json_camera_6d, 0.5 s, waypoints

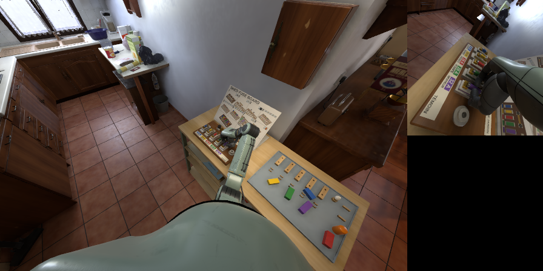R 152 58 921, 0 65 76, -56 -63 54, 0, tips 23 42 129, 25 67 131, 8 54 76, -13 51 67. Base. Camera 1614, 0 -65 -76
{"arm": {"position": [0.152, 0.058, 0.921], "rotation": [-0.829, 0.426, -0.361, -0.559, -0.630, 0.539], "gripper": 0.000, "thumb": [0.023, 0.042, 0.129], "index": [0.025, 0.067, 0.131], "middle": [0.008, 0.054, 0.076], "ring": [-0.013, 0.051, 0.067]}, "base": [0.000, 0.000, 0.000]}

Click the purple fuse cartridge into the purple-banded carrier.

{"arm": {"position": [0.151, 0.060, 0.926], "rotation": [-0.829, 0.427, -0.361, -0.559, -0.630, 0.539], "gripper": 0.000, "thumb": [0.024, 0.046, 0.127], "index": [0.026, 0.062, 0.129], "middle": [0.008, 0.054, 0.076], "ring": [-0.013, 0.051, 0.067]}, "base": [0.000, 0.000, 0.000]}
